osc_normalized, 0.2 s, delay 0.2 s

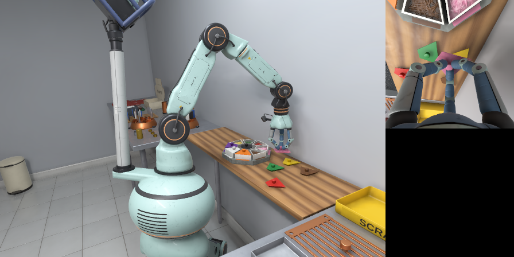R 213 -395 86, 0 -2 -100, 47 -88 2, 10, tips 0 -14 145, 11 6 144, -11 7 144. Camera -854 -420 512, 88 36 -29, 36 -93 -9

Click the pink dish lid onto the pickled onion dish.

[0.173, 0.210, -0.006, -0.007, -0.004, -0.207, 1.00, 0.000, 0.000, 0.000, 0.000, 0.000, 0.000, 0.000, 0.000, 0.000]
